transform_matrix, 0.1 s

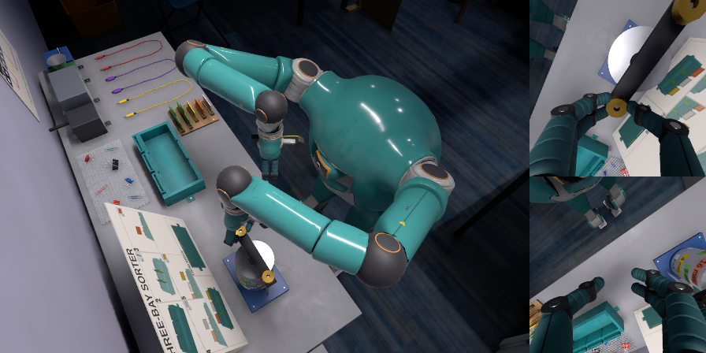R 320 -79 217, 0 -1 -100, 59 81 0, 37, tips 0 -27 146, 12 27 147, -12 27 147. L 486 22 187, 0 0 -100, 91 42 0, 20, tips 0 19 144, 12 -16 145, -12 -19 146. Base. Camera 648 342 1007, -32 -43 -84, -81 59 0
right matrix: -0.809 0.587 0.002 0.320 0.587 0.809 -0.006 -0.079 -0.005 -0.004 -1.000 0.217; gripper: 0.037; thumb: 0.000 -0.027 0.146; index: 0.012 0.027 0.147; middle: -0.012 0.027 0.147
left matrix: -0.421 0.907 0.004 0.486 0.907 0.421 0.001 0.022 0.000 0.004 -1.000 0.187; gripper: 0.020; thumb: 0.000 0.019 0.144; index: 0.012 -0.016 0.145; middle: -0.012 -0.019 0.146
base: 0.000 0.000 0.000

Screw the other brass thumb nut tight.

right matrix: -0.809 0.587 0.002 0.320 0.587 0.809 -0.006 -0.079 -0.005 -0.003 -1.000 0.217
left matrix: -0.016 1.000 0.003 0.485 1.000 0.016 0.000 0.021 0.000 0.003 -1.000 0.188; gripper: 0.005; thumb: 0.000 -0.008 0.131; index: 0.012 0.003 0.137; middle: -0.012 0.004 0.137
